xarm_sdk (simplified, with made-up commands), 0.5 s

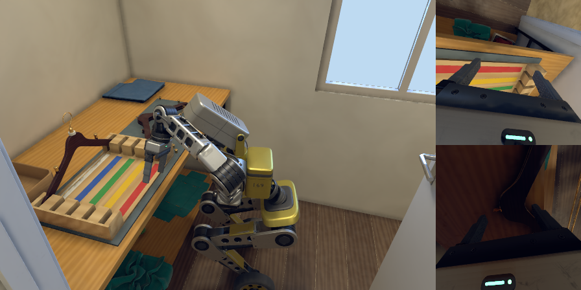R 575 -282 61, 0 0 -100, -98 19 0, 94. L 302 305 502, 19 35 -92, 12 92 37, 110. Base. Camera 6 1091 1166, 8 -83 -56, -99 -10 0
right.set_servo_cartesian([575.4, -281.8, 60.8, -180.0, -0.1, -101.2])
right.set_gripper_position(723)
left.set_servo_cartesian([301.6, 305.2, 502.0, 157.8, 7.4, 169.4])
left.set_gripper_position(850)
base.move(0.0, 0.0, 0.0)

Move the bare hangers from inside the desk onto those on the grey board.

right.set_servo_cartesian([573.3, -282.2, 27.8, -180.1, 0.0, -101.1])
